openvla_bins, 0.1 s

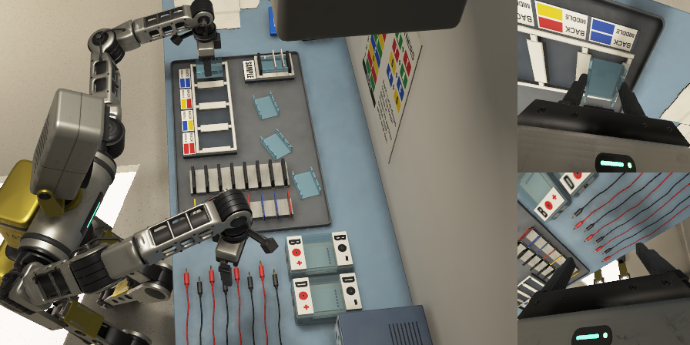R -51 187 1465, 0 56 83, -29 79 -54, 110. L -156 -328 2022, 0 56 83, -11 -82 56, 57. Base. Camera 1559, 0 -56 -83

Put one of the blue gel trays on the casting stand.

128 128 128 128 128 128 255 129 130 130 128 128 128 124 128 128 128
